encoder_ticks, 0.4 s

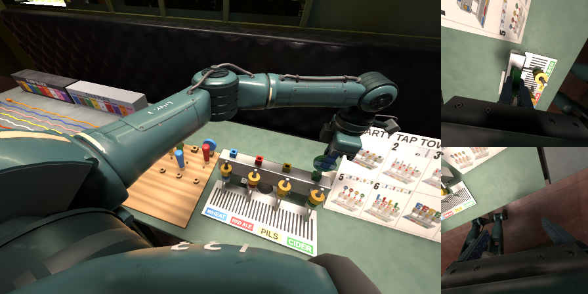R joints 9 111 12 121 -61 96 -147, 309 -368 384, 0 0 -100, 0 -100 0, 110. L joints 87 1 -87 62 86 -91 -18, 521 -40 209, 0 0 -100, -98 -19 0, 11. Torso joints 435. Base. Head 32 45. Camera 98 43 585, 60 37 -71, 52 -85 0
2149,3315,2188,3423,1358,3146,378,110,3037,2058,1053,2756,3028,1016,1846,11,435,0,0,2048,2407,2560

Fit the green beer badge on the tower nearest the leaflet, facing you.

2140,3319,2192,3419,1359,3142,375,110,3014,2055,1044,2745,3014,1035,1839,0,434,0,0,2048,2407,2560
